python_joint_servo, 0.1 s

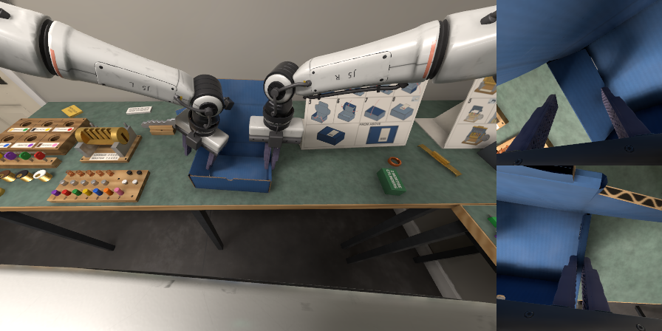R joints 109 12 -120 88 -68 67 -113, 471 -41 913, 0 0 -100, -1 -100 0, 9. L joints 112 23 -125 101 -88 77 -130, 480 191 913, 14 33 -93, -37 -86 -36, 72. Torso joints 371. Base. Head 4 53. Camera 144 5 1332, 60 4 -80, 7 -100 0
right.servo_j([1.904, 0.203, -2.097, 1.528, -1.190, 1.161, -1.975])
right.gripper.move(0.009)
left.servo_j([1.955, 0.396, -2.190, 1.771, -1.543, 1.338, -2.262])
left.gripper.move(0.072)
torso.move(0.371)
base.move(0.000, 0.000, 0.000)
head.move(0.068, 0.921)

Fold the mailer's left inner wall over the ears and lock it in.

right.servo_j([1.904, 0.201, -2.098, 1.527, -1.191, 1.163, -1.975])
right.gripper.move(0.000)
left.servo_j([1.971, 0.355, -2.213, 1.824, -1.629, 1.349, -2.289])
left.gripper.move(0.080)
head.move(0.068, 0.918)
